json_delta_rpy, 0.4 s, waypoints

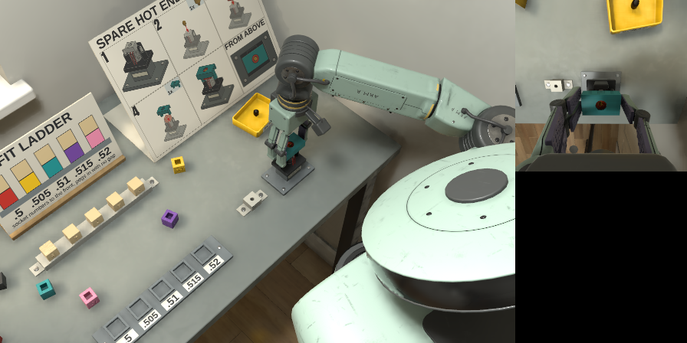R 607 -117 902, 1 0 -100, 19 -98 0, 65. Base. Camera 8 360 1919, 47 -31 -82, -55 -83 0

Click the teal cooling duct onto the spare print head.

{"arm": {"position": {"x": 0.1, "y": 0.0, "z": 1.5}, "rotation": {"roll": 0.1, "pitch": 0.0, "yaw": 0.0}, "grip": 0.65}}
